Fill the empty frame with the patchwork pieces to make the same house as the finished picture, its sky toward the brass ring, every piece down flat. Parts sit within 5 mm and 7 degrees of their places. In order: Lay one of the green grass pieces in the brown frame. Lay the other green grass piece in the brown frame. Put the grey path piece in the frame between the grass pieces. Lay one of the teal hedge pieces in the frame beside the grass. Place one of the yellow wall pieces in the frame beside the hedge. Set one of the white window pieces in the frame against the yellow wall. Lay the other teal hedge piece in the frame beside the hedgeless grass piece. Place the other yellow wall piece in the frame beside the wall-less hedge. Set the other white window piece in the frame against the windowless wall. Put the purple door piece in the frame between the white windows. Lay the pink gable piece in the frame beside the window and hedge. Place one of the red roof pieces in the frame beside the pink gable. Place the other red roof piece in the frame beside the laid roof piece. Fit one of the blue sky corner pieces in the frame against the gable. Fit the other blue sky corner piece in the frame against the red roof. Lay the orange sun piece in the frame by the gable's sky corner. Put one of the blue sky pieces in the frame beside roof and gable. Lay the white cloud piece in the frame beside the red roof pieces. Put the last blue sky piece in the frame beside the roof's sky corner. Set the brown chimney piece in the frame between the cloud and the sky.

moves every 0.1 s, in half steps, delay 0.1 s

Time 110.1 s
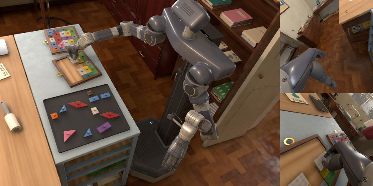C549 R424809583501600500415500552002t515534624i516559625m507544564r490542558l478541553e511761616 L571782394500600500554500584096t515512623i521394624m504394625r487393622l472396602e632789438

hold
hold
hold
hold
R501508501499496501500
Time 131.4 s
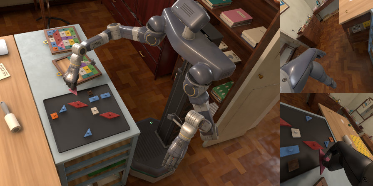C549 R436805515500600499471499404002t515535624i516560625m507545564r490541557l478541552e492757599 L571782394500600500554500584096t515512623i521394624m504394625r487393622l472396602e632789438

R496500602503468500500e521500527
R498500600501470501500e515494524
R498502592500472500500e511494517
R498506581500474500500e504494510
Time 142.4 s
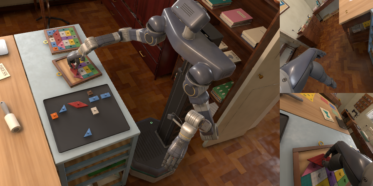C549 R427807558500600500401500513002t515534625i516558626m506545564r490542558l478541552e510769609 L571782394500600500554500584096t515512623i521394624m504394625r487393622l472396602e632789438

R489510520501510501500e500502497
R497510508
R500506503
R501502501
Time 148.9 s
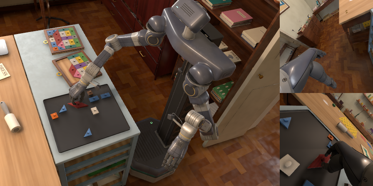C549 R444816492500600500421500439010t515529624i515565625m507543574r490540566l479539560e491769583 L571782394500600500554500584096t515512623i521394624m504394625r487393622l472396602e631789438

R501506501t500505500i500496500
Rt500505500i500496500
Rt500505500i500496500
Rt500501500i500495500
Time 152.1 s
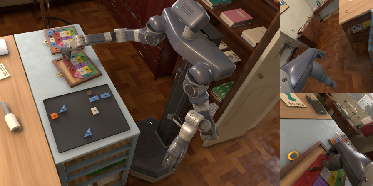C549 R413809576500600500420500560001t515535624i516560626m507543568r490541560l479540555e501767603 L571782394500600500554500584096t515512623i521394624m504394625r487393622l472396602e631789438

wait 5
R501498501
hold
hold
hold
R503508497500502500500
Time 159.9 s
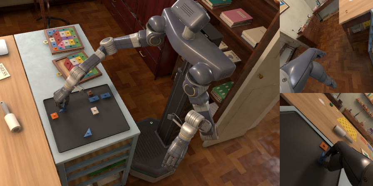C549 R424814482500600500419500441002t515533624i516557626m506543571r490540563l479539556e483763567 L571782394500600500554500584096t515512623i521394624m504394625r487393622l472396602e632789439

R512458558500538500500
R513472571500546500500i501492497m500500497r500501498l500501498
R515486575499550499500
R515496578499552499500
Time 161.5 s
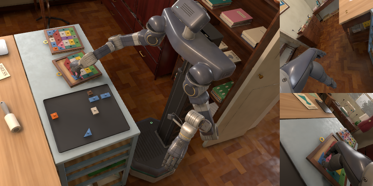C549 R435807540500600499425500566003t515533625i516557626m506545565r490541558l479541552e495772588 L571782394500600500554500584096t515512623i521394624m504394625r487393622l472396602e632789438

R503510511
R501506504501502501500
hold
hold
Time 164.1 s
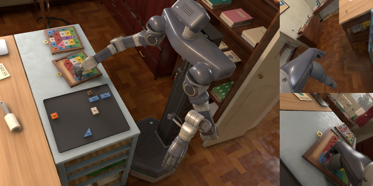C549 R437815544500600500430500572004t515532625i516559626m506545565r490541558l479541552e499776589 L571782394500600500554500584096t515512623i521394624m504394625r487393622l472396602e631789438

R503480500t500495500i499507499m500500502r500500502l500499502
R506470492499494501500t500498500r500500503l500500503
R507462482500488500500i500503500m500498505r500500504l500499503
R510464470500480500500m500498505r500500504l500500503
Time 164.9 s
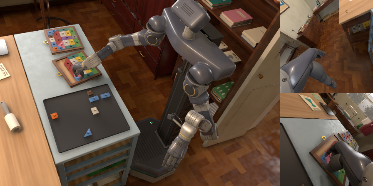C549 R440806534500600500417500555011t515528625i515565626m507543570r490541564l478540557e495772588 L571782394500600500554500584096t515512623i521394624m504394625r487393622l472396602e631789439

R518498444499464499500m500500502r500499501l501500501e492496491
R518498444500464500500m500500502r500499501e492496491
R517500446499464501500m500501502l500499501e492496491
R517500446499464501500l500499501e492496491
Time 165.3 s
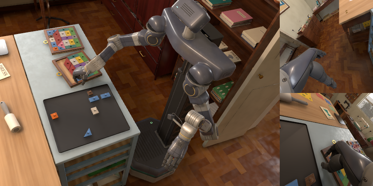C549 R443805522500600500405500531011t515528625i515565626m507543573r490540566l479540559e494771586 L571782394500600500554500584096t515512623i521394624m504394625r487393622l472396602e631789438

R517498446500464500500e492494489
R517498446500464500500e490492487
R516500445500464500500e490492487
R516500445499464499500e490494487
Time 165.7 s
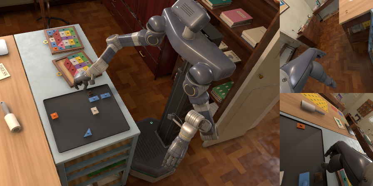C549 R447805510500600501400500504011t515528625i515565626m507544574r490540566l478539559e492769584 L571782394500600500554500584096t515512623i521394624m504394625r487393622l472396602e632789438

R517498446497464500500e490492487
R517498446499464501500
R517498446500464500500
R517498446500464500500
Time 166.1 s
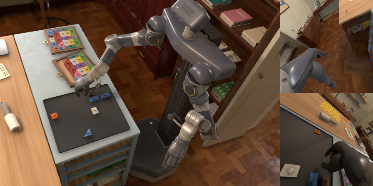C549 R450805497500600500403500476011t515528625i515565626m507544574r490540566l478539559e489767581 L571782394500600500554500584096t515512623i521394624m504394625r487393622l472396602e631789439

R517498446499464501500
R517500446497464500500e487488481
R517500446499464499500
R515498446500464500500
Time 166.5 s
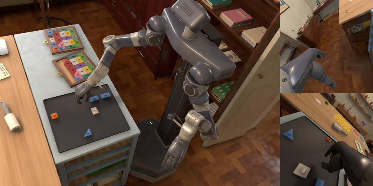C549 R454806485500600500413500451011t515528625i515565626m507544574r490540566l478539559e487765576 L571782394500600500554500584096t515512623i521394624m504394625r487393622l472396602e631789438

R516498445500464500500
R517498446499464501500
R517498446497464500500
R517498446499464499500e488482467
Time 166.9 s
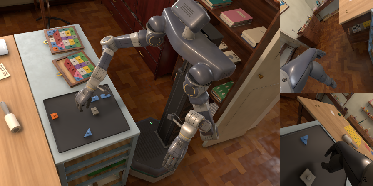C549 R457806473500600501430500429011t515528625i515565626m507544574r490540566l478539559e484763570 L571782394500600500554500584096t515512623i521394624m504394625r487393622l472396602e632789438

R517498446500464500500e488480462
R517498446499464501500e492484460
R517498446499464501500
R516500448500464500500
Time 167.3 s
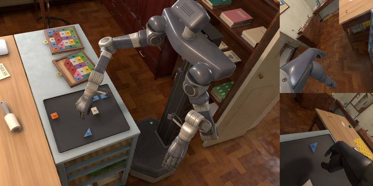C549 R461805460500600500452500412011t515528625i515565626m507544574r490540566l478539559e482759561 L571782394500600500554500584096t515512623i521394624m504394625r487393622l472396602e631789439

R516502448499464499500
R515506452497466500500
R513512459499470501500
R512518469500478500500
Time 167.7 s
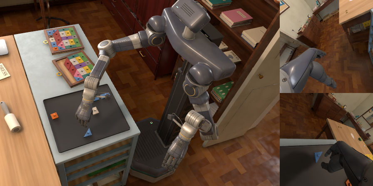C549 R464806448500600500477500403011t515528625i515565626m507544574r490540566l478539559e481757551 L571782394500600500554500584096t515512623i521394624m504394625r487393622l472396602e631789439

R507522479500484500500
R504520490
R503514497499498501500
R501508501
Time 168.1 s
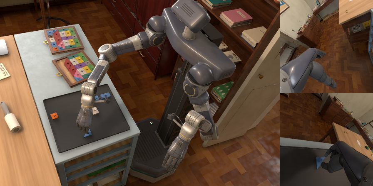C549 R465811443500600500490500401011t515528625i515565626m507544574r490540566l478539559e483759545 L571782394500600500554500584096t515512623i521394624m504394625r487393622l472396602e631789439

hold
hold
hold
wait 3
R501512504
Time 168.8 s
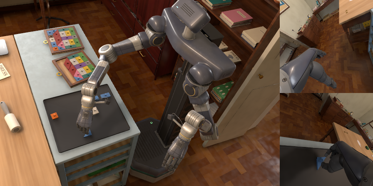C549 R465812443500600500490500401011t515528625i515565626m507544574r490540566l478539559e484759544 L571782394500600500554500584096t515512623i521394624m504394625r487393622l472396602e631789439

R503524506
R503524503e503506500
R501516501t500505500i500495500
R500508503t500506500
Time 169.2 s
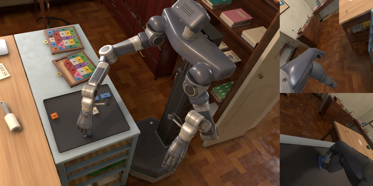C549 R465816443500600500490500401011t515528625i515565626m507544574r490540566l478539559e484761545 L571782394500600500554500584096t515512623i521394624m504394625r487393622l472396602e631789439

R503506503t500506500i501494500
Rt500506500i501494500
Rt500501500i501494500
R500502503t500504498i500496498
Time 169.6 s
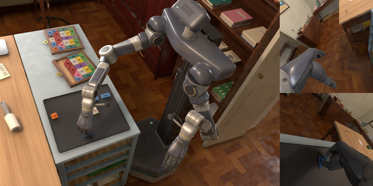C549 R466817443500600500490500401003t515534625i516559626m507544574r490540566l478539559e484761544 L571782394500600500554500584096t515512623i521394624m504394625r487393622l472396602e632789438

R500500503t501509497i501492497m500500497r500500497l501500498
R501494504i501494497
R500482506i501493498m500500497r500500497l501500497
R497466511500506500500i501492498m500500497r500500497
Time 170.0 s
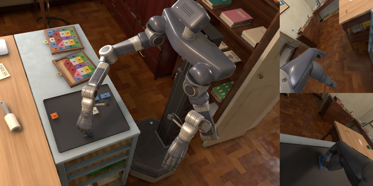C549 R465817443500600500490500401002t515534625i516559626m507544572r490540564l479539558e484761545 L571782394500600500554500584096t515512623i521394624m504394625r487393622l472396602e631789438

R493456524500512500500m500500497r500500497l500500498
R481456546500526500500m500500497r500500497l500500498
R474460568500538500500e487488564
R467474583500548500500m500500497r500501498l500501498e491494573
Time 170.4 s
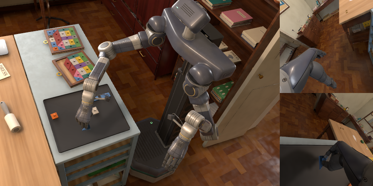C549 R462808450500600500475500403002t515534625i516558626m507544568r490540560l479539555e482759550 L571782394500600500554500584096t515512623i521394624m504394625r487393622l472396602e632789438

R464486589500552500500e499504571
R462494590499554499500e506512567
R462498590500554500500m500500498r500501499l500501499e512514561
R462500590501554499500e514514554
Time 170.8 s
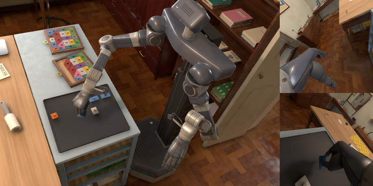C549 R454805469500600499440499420002t515534625i516558626m507544566r490541559l479540553e482759567 L571782394500600500554500584096t515512623i521394624m504394625r487393622l472396602e632789438

R462500590501554499500e517514548
R464500592500554500500r499501499e518514544
R464500592500554500500e517512540
R462500590501554499500e515510533
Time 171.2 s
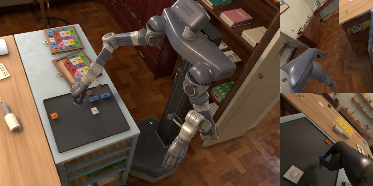C549 R446805489500600499413499450002t515534625i516558626m507544564r490542558l478541552e486763578 L571782394500600500554500584096t515512623i521394624m504394625r487393622l472396602e631789438

R462498590501554499500e515508527
R462498590501554501500e514508526
R462500590501554501500e513508521
R462500590500552500500e511506517
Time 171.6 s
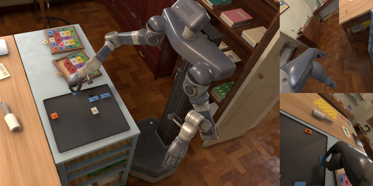C549 R437805508500600500401500489002t515534625i516558626m507544564r490542557l478541552e489765585 L571782394500600500554500584096t515512623i521394624m504394625r487393622l472396602e631789438

R462498590501552499500e510502516
R464500592501554499500e506500511
R464500592500554500500e503498509
R462498590501554501500e500498506
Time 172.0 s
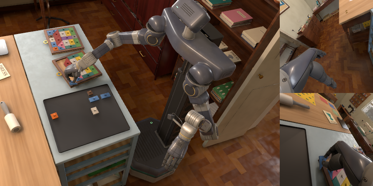C549 R429806528500600499405501530002t515534625i516558626m507544564r490542557l478541552e492766589 L571782394500600500554500584096t515512623i521394624m504394625r487393622l472396602e631789439

R462498590501554501500e497494503
R464498589500554500500
R462498590500554500500
R464500589501552499500
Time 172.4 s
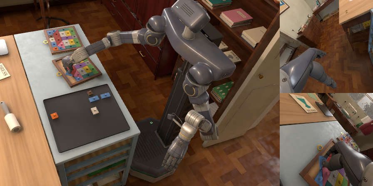C549 R421805548500600499425501566002t515534625i516558626m507544564r490542557l478541552e492765591 L571782394500600500554500584096t515512623i521394624m504394625r487393622l472396602e632789438

R464500589503552500500e485482490
R462498590501554501500e480476489
R464498589500554500500e479474484
R468502582500548500500e479476479
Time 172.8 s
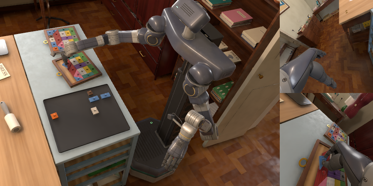C549 R412806568500600500457500590002t515534625i516558626m507544564r490542557l478541552e489762589 L571782394500600500554500584096t515512623i521394624m504394625r487393622l472396602e631789438

R471506570501542501500e478474474
R477510556501534501500
R484510541501524501500
R493512524501514501500
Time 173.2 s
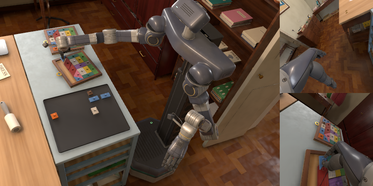C549 R406808582500600500485500599002t515534625i516558626m507544564r490542557l478541552e484757584 L571782394500600500554500584096t515512623i521394624m504394625r487393622l472396602e632789438

R498510513500506500500
R501506504500502500500
hold
hold
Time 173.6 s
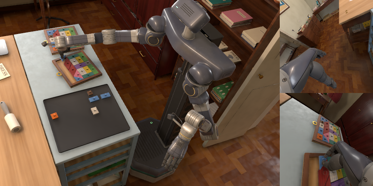C549 R405810584500600500490500599002t515534625i516558626m507544564r490542557l478541552e483756581 L571782394500600500554500584096t515512623i521394624m504394625r487393622l472396602e632789438

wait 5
R503506497
R504516496
R504518499
R503516500
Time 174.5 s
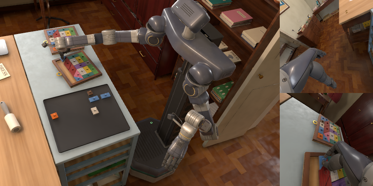C549 R405811584500600500490500599002t515534625i516558626m507544564r490542557l478541552e483756581 L571782394500600500554500584096t515512623i521394624m504394625r487393622l472396602e632789438

R501514499
R501510501
R504506507
R507502510
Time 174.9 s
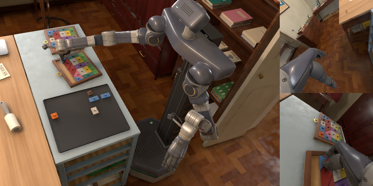C549 R405815584500600500490500599002t515534625i516558626m507544564r490542557l478541552e483758580 L571782394500600500554500584096t515512623i521394624m504394625r487393622l472396602e632789438

R506500509
hold
hold
Rt501506499i501494498
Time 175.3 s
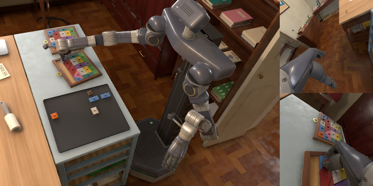C549 R406815585500600500490500599002t515534625i516558626m507544564r490542557l478541552e484758581 L571782394500600500554500584096t515512623i521394624m504394625r487393622l472396602e632789438

R503498503t500502499i500498499
Rt500499500i500501500
R503496500t500498500i500502500
R503488500t500497500i499504500
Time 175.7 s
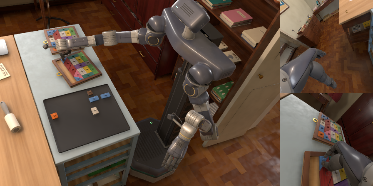C549 R406815585500600500490500599004t515532625i516559626m507544564r490542557l478541552e484758581 L571782394500600500554500584096t515512623i521394624m504394625r487393622l472396602e632789438

R501480496500498500500t500496500i499505500
R504470484500494500500i499505500m500499504r500499504l501498502
R505464470500488500500m500500504l500499504
R506466446500480500500m500500503
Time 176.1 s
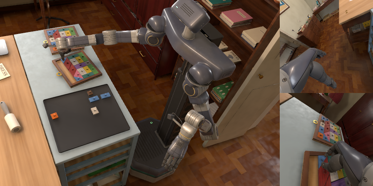C549 R406810583500600500487500599010t515528625i515565626m507543566r490541559l478540554e484758582 L571782394500600500554500584096t515512623i521394624m504394625r487393622l472396602e632789438

R508472422500474500500m499500502r500500502l500500503
R508484405500468500500m499500502r500500502e497502486
R508492400500464500500r500500502e496502482
R509496398500462500500t500501500m500500502r500500502l501500502e495504477
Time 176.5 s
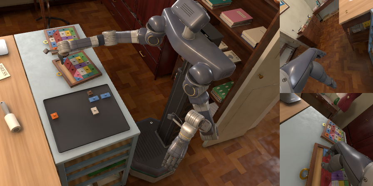C549 R407806565500600501466500594011t515528625i515566626m506544569r490541563l478540557e484758581 L571782394500600500554500584096t515512623i521394624m504394625r487393622l472396602e632789438

R511498397499462501500m500500502r500500502e493504473
R509498398497464500500m500500502
R508498397499464499500m500500502r500499501l500499501
R508498397500462500500m500500502r500499501
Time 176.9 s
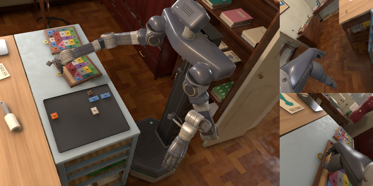C549 R409805543500600500441500581010t515529625i515566626m506543571r490541565l479540559e483759576 L571782394500600500554500584096t515512623i521394624m504394625r487393622l472396602e632789438

R509498398500462500500m500500502
R509500398500464500500m500500502e492492457
R508498400499464501500e491488456
R508498400499464501500e495490452
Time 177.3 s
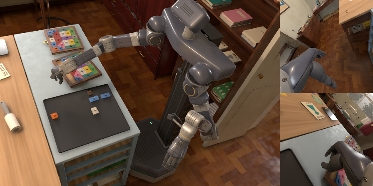C549 R410806520500600501421500561010t515529625i515566626m506543574r490540566l478539560e481758566 L571782394500600500554500584096t515512623i521394624m504394625r487393622l472396602e632789438

R508498400500462500500e496490448
R509498398500462500500e498490446
R509498398499464501500e499488445
R507500398497464500500
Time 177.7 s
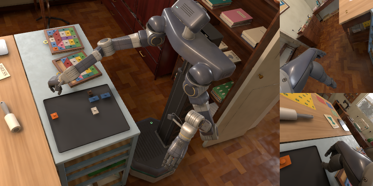C549 R412805497500600501407500536010t515529625i515566626m506543574r490540566l478539560e480756555 L571782394500600500554500584096t515512623i521394624m504394625r487393622l472396602e632789438

R507502401499464499500
R509506410499466501500
R509510421499470501500
R505518442499478501500
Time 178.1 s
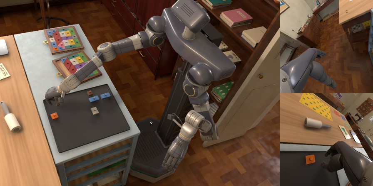C549 R413807476500600500401500511010t515529625i515566626m506543574r490540566l478539560e482754542 L571782394500600500554500584096t515512623i521394624m504394625r487393622l472396602e632789438

R505522462499486501500
R503522483
R501514496500498500500
R501506501
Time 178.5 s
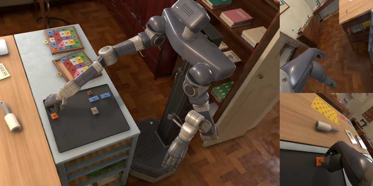C549 R414811468500600500400500502010t515529625i515566626m506543574r490540566l478539560e484754534 L571782394500600500554500584096t515512623i521394624m504394625r487393622l472396602e632789438

hold
hold
hold
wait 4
R500512503
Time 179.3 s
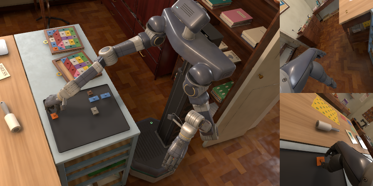C549 R414812468500600500400500502010t515529625i515566626m506543574r490540566l478539560e484754534 L571782394500600500554500584096t515512623i521394624m504394625r487393622l472396602e632789438

R500524503
R501524504
R503516503t500506500i501494500
R501512501i501493500
